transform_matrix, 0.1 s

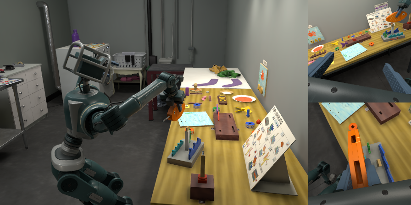R 415 -338 250, 41 38 -83, 66 -75 -1, 25. L 253 327 341, 69 -67 -27, -71 -55 -44, 110. Base. Camera -136 -1476 709, 34 89 -32, 93 -36 -3
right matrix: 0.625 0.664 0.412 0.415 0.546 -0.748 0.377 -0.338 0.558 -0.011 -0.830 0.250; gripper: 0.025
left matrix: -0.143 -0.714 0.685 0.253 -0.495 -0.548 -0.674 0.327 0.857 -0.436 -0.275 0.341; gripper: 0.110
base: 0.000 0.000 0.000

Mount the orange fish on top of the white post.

right matrix: 0.601 0.685 0.413 0.417 0.564 -0.729 0.389 -0.335 0.567 -0.001 -0.824 0.238; gripper: 0.000
left matrix: -0.144 -0.714 0.686 0.253 -0.495 -0.548 -0.674 0.327 0.857 -0.436 -0.274 0.341
